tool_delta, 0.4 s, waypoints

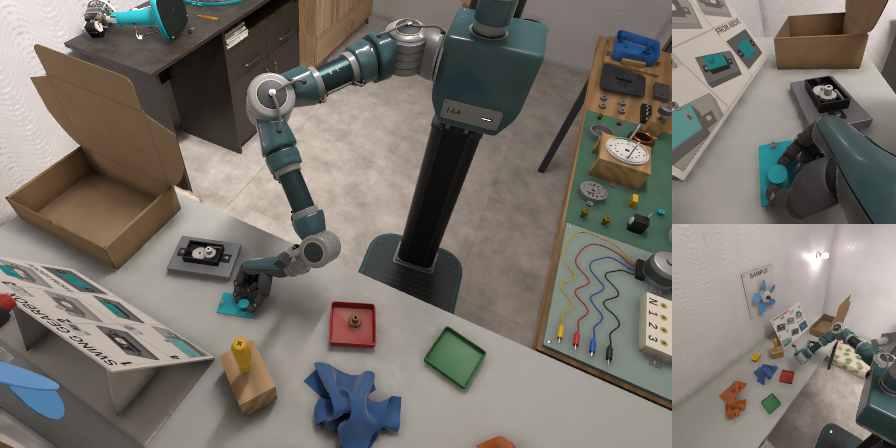R -162 845 483, -38 76 -52, -81 0 59, 13, tips 15 25 125, 15 63 126, 7 44 75, -10 40 66, -22 39 60. Base. Camera 1645, 4 76 65, 100 -5 0

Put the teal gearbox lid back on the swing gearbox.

R500500500500500501487t500511497i501488497m500500497r500500498l501500498 B501500500
